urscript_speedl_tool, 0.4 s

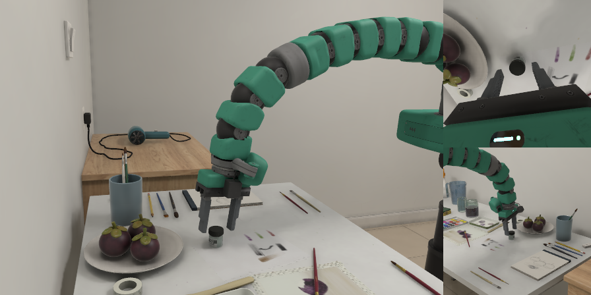R 1 335 721, -12 99 -5, 86 13 49, 60. Camera 385, 1 22 98, 100 -3 0

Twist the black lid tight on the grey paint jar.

speedl(in_tool([0.002, 0.001, 0.013, -0.29, -0.14, -1.47]), a=5)
rq_move(115)
